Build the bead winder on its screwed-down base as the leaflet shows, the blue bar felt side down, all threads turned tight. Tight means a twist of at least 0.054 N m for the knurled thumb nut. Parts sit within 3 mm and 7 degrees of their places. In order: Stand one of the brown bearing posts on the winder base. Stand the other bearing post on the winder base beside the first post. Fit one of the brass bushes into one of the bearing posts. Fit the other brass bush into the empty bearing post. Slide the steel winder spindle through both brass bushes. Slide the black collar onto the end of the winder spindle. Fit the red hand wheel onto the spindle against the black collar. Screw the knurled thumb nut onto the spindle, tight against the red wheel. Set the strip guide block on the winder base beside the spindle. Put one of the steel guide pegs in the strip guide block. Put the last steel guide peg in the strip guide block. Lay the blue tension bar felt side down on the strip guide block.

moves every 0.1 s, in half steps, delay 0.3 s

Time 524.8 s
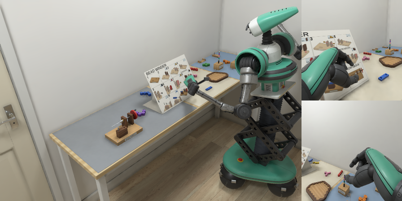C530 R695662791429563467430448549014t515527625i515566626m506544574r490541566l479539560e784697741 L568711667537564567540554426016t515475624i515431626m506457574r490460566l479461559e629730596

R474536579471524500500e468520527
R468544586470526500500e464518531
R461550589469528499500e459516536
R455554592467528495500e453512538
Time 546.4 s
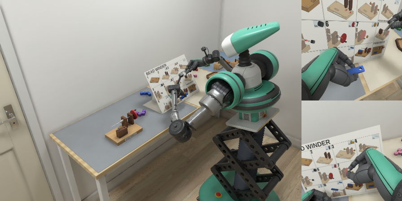C530 R554693676431566472462499592000t515537624i516555626m506544564r490542558l478541553e659721675 L542721641566566537561483423007t515470624i516442625m506455563r490457556l478458551e526705521

L451492447505508515500t502490497i501509497e529494461
L461496456505508511500t502489497i501510497e537538475
L469498465504506509500t502488497e531538486
L486498482e516520493
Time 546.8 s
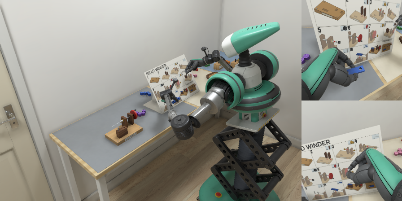C530 R554693676431566472462499592000t515537624i516555626m506544564r490542558l478541553e659721676 L528719627559571538558494419007t515470624i516442625m506455563r490457556l478458551e528687505

Lt501493498i501508497
L500500500t501496499i501505498m500501501
Lt500496499m500501502r500500501l501501501
L500500500m500501503r500501502l501501502
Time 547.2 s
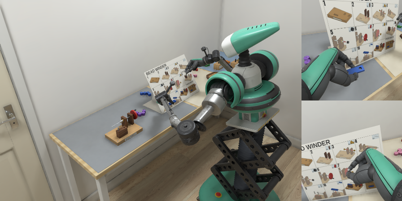C530 R554693676431566472462499592000t515537624i516555626m506544564r490542558l478541553e659721676 L522718620556574537555501417006t516469624i516441626m506455563r490457556l478458551e534693501

Le503510503
Le513538510
Le521562519
L503500501e526574526
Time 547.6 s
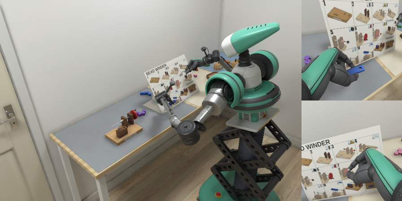C530 R554693676431567472462499592000t515537624i516555626m506544564r490542558l478541553e659721676 L522718620556574537555500417007t516470624i516441625m506456565r490458557l479459552e534693501

R500500500 Le527574532
Le529572537
L501498502e530568544
Le530562548
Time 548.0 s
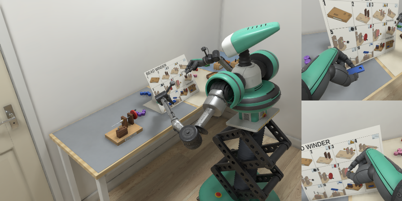C530 R554693676431567472462499592000t515537624i516555626m506544564r490542558l478541553e659721675 L522719620556574537555500417007t516470624i516441625m506456566r490458558l479459553e537704504

Le523544538
hold
L501498502
hold
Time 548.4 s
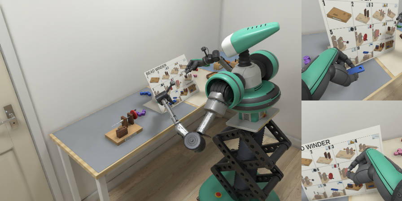C530 R554693676431567472462499592000t515537624i516555626m506544564r490542558l478541553e659721676 L522718620556574538556500417007t516470624i516441625m506456566r490458558l479459553e544718513

hold
hold
B500502500
B499506500
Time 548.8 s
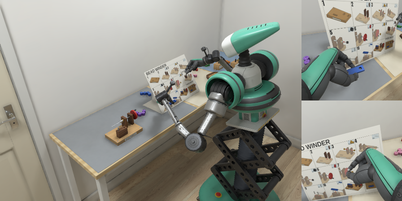C530 R554693676431567472462499592000t515537624i516555626m506544564r490542558l478541553e659721675 L522718620556574537556500417007t516470624i516441625m506456566r490458558l479459553e545721515

L499500498 B497512500
B495518500
B494524500
B494529500
B493533500
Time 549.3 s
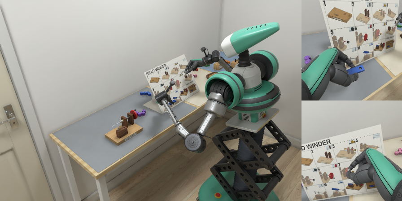C530 R553694674431566472462500592000t515537624i516555626m506544564r490542558l478541553e658721674 L521718618555574537556500417007t516470624i516441625m506456566r490458558l479459553e544720513

B492537500
B490542500
B489546500
B489549500
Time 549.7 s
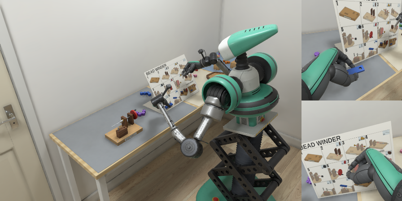C530 R547693664431566472462499592000t515537624i516555626m506544564r490542558l478541553e651721664 L514718608556574537556500417007t516470624i516441625m506456566r490458558l479459553e537720503

B488552500
B488554500
B487556499
B487557499
